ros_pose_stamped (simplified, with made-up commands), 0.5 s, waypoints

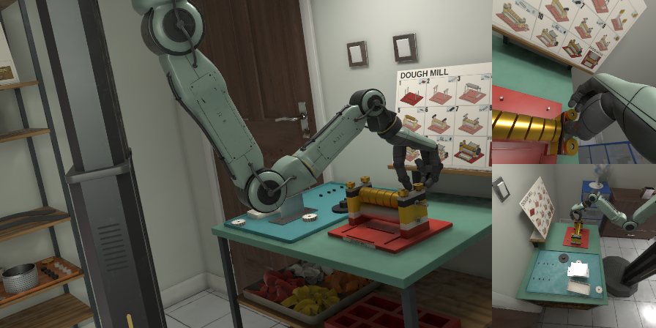R 644 98 909, 0 -1 -100, 100 3 0, 31, tips 19 31 148, 31 81 150, 8 81 149, -13 48 79. Base. Camera -1 -1158 1300, 16 97 -20, 97 -19 -16
pose: {position: {x: 0.6436, y: 0.0982, z: 0.9085}, orientation: {x: 0.696, y: 0.718, z: -0.005, w: 0.003}}
gripper: {position: 0.0312}
thumb: {thumb_x: 0.0194, thumb_y: 0.0307, thumb_z: 0.1483}
index: {index_x: 0.0310, index_y: 0.0810, index_z: 0.1496}
middle: {middle_x: 0.0083, middle_y: 0.0810, middle_z: 0.1494}
ring: {ring_x: -0.0134, ring_y: 0.0482, ring_z: 0.0792}
base: {forward: 0.0000, left: 0.0000, turn_left: 0.000}

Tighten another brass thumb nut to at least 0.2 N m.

pose: {position: {x: 0.6436, y: 0.0967, z: 0.9087}, orientation: {x: 0.508, y: 0.861, z: -0.005, w: 0.003}}
gripper: {position: 0.0185}
thumb: {thumb_x: 0.0194, thumb_y: 0.0384, thumb_z: 0.1483}
index: {index_x: 0.0310, index_y: 0.0733, index_z: 0.1496}
middle: {middle_x: 0.0083, middle_y: 0.0733, middle_z: 0.1494}
ring: {ring_x: -0.0133, ring_y: 0.0482, ring_z: 0.0789}
